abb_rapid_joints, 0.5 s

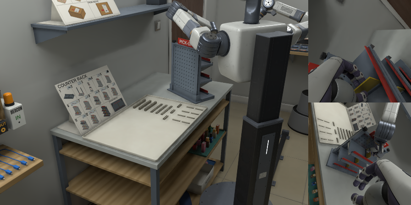R joints 113 83 -90 116 122 -75 -48, 426 -302 411, 20 -2 -98, 17 99 1, 13, tips 15 32 124, 23 61 125, 6 61 125, -10 40 66, -22 39 59. L joints 113 5 -118 94 71 -84 98, 577 16 283, 3 28 -96, -97 -21 -10, 13, tips 15 -33 124, 23 -61 125, 6 -61 125, -10 -40 65, -21 -39 59. Torso joints 770. Base. Camera -1132 999 791, 85 -34 -40, -38 -92 -2
T_ROB_R: MoveAbsJ [112.6,82.9,-89.6,115.7,122.4,-75.1,-48.4], vmax, fine, tool0;
T_ROB_R: g_MoveTo 13.2;
T_ROB_R: Set_thumb [15.1,32.5,124.2];
T_ROB_R: Set_index [23.4,60.7,125.4];
T_ROB_R: Set_middle [6.5,60.6,125.2];
T_ROB_R: Set_ring [-9.7,40.1,65.9];
T_ROB_R: Set_little [-21.6,38.6,59.0];
T_ROB_L: MoveAbsJ [112.6,4.9,-117.7,94.0,70.6,-83.9,97.9], vmax, fine, tool0;
T_ROB_L: g_MoveTo 12.9;
T_ROB_L: Set_thumb [14.8,-32.8,124.0];
T_ROB_L: Set_index [23.3,-60.7,125.1];
T_ROB_L: Set_middle [5.8,-60.8,124.8];
T_ROB_L: Set_ring [-9.6,-40.2,65.3];
T_ROB_L: Set_little [-21.0,-38.7,58.7];
Set_torso [770.1];
Set_base [0.0,0.0,0.0];

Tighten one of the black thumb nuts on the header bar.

T_ROB_R: g_MoveTo 13.4;
T_ROB_R: Set_thumb [15.3,32.6,124.3];
T_ROB_R: Set_ring [-9.7,40.2,65.3];
T_ROB_R: Set_little [-21.4,38.4,58.8];
T_ROB_L: MoveAbsJ [114.3,5.6,-116.2,94.0,72.0,-85.0,96.1], vmax, fine, tool0;
T_ROB_L: g_MoveTo 40.6;
T_ROB_L: Set_thumb [14.8,-18.8,123.9];
T_ROB_L: Set_index [23.3,-74.7,125.1];
T_ROB_L: Set_middle [6.8,-74.8,124.8];
T_ROB_L: Set_ring [-9.7,-40.4,66.1];
T_ROB_L: Set_little [-20.5,-38.8,59.0];
